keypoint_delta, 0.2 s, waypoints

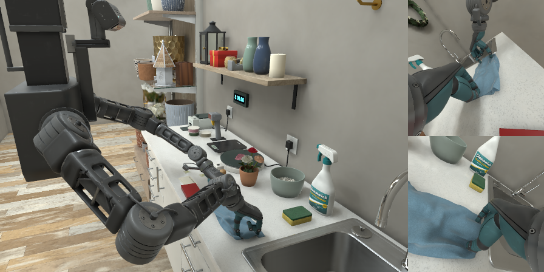R 155 644 825, -2 100 0, 99 2 17, 37, tips 15 11 124, 15 82 126, 7 44 74, -10 41 66. L 70 638 1032, 24 94 -26, -62 35 70, 0, tips 12 -48 122, 18 -55 126, 4 -53 125, -13 -50 122. Base. Camera 1571, 0 33 94, 100 0 0

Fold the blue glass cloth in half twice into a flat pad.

R501491500512500501490500498t500510500i500494500m500500500r500500500 L500484493479510525517495491t503522502i503484499m500482500r500480501 B500500500
